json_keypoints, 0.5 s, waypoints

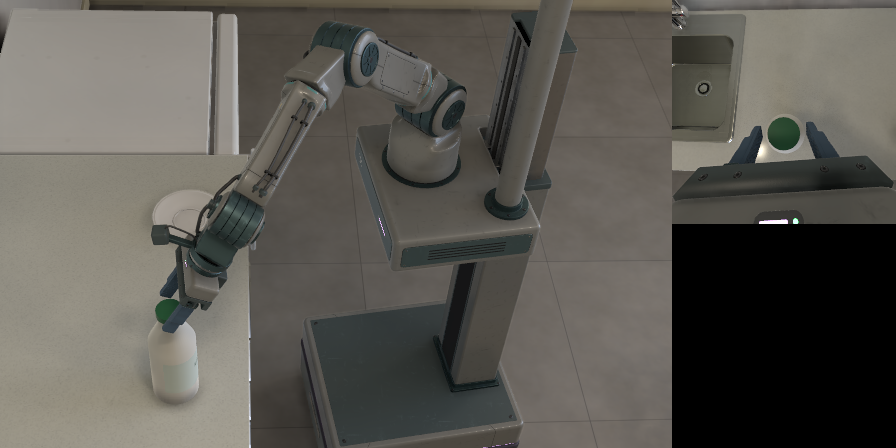R 612 424 220, 49 -2 -87, -4 -100 1, 62. Camera 640 1512 1545, -18 -67 -72, -98 20 6
{"arm": {"points": [553.2, 427.1, 324.9, 613.4, 465.4, 220.0, 610.5, 383.1, 220.6]}}

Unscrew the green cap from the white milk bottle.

{"arm": {"points": [553.7, 429.6, 324.7, 613.8, 444.3, 220.3, 612.2, 407.5, 220.7]}}
